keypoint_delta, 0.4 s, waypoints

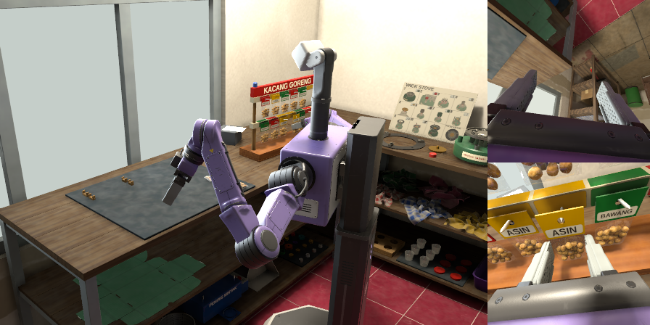R 293 738 2370, -64 42 64, 71 0 70, 49. L -198 589 1233, -50 87 3, -6 0 -100, 94. Base. Camera 1621, 1 37 93, 100 -1 0

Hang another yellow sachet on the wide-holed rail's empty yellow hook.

R484505516503499503497499497 L500500500 B500500500
